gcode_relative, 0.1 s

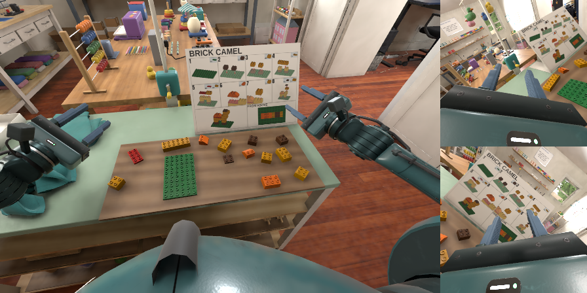R 526 -310 921, 95 31 -3, 23 -62 75, 55. L 515 227 934, 85 -52 1, -41 -67 -62, 51. Base. Camera 108 -14 1206, 68 -12 -72, -17 -99 0

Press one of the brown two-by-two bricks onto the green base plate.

T1 G91 G1 X4.3 Y-0.6 Z-12.1 A2.7 B6.4 C-1.8 S48.5
T2 G91 G1 X-3.8 Y0.5 Z-14.6 A-0.5 B7.1 C1.5 S47.0
